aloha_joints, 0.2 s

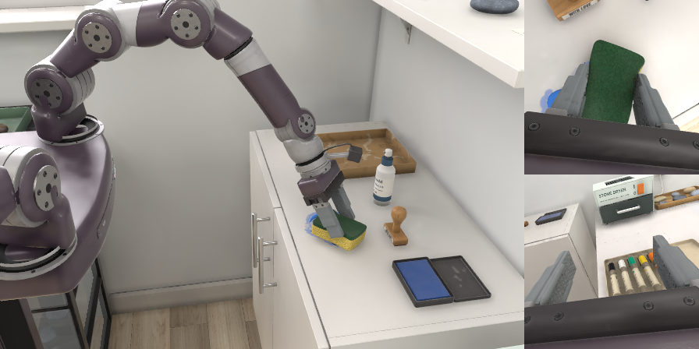R joints 108 78 5 132 -97 -80 147, 224 -397 60, 99 -10 -7, -11 -99 -3, 94. L joints -17 47 21 76 53 13 109, 590 -17 42, 39 -30 -87, -62 -79 -1, 54. Torso joints 679. Camera 303 -795 654, 14 84 -52, 99 -16 -1
[-0.300, 0.825, 0.366, 1.326, 0.924, 0.219, 1.905, 0.57, 1.877, 1.361, 0.087, 2.296, -1.699, -1.398, 2.567, 1.00, 0.679]

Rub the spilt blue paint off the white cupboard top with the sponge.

[-0.300, 0.847, 0.415, 1.263, 0.986, 0.224, 1.840, 0.56, 1.877, 1.362, 0.087, 2.296, -1.699, -1.398, 2.566, 1.00, 0.679]
